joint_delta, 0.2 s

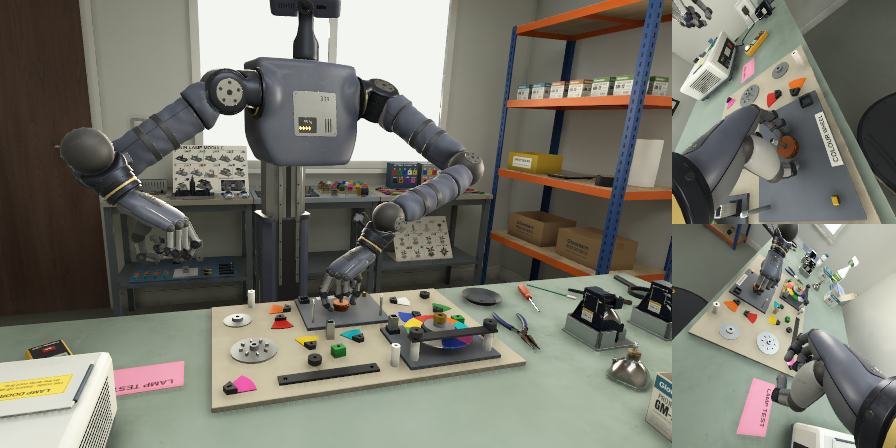R joints -4 54 16 100 90 -91 -65, 401 -413 186, 0 0 -100, 34 94 0, 13, tips 17 28 106, 17 67 108, 6 44 74, -10 40 66, -21 39 60. L joints 56 26 -98 99 64 -38 -15, 370 -43 34, -1 0 -100, 0 100 0, 47, tips 15 -16 124, 23 -78 125, 6 -78 125, -10 -41 65, -22 -39 58. Torso joints 778. Base. Camera 1148 -489 444, -85 47 -24, 47 88 3

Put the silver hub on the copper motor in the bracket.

R500500500500500500500501t500500500i499500500m500500500r500500501l501500500 L500500500500500500500499t500500500i500500500m500499500r500500501l500500502 B500500500
